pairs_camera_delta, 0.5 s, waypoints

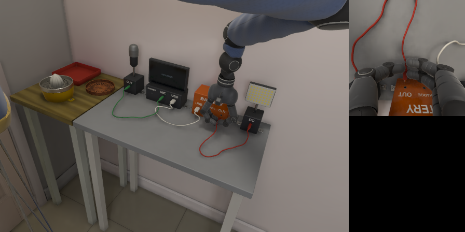R 169 29 1002, -9 82 57, -89 -32 32, 1, tips 0 -15 158, 15 7 160, -15 10 160. Base. Camera 1415, 8 -82 -57

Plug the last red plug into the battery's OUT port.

position x=+2 y=-4 z=+6 rotation rx=+0.7 ry=-0.1 rz=-0.4 grip=-1 thumb thumb_x=+0 thumb_y=+6 thumb_z=-3 index index_x=+0 index_y=-6 index_z=-3 middle middle_x=+0 middle_y=-6 middle_z=-3 | base forward=+0 left=+0 turn_left=+0.0
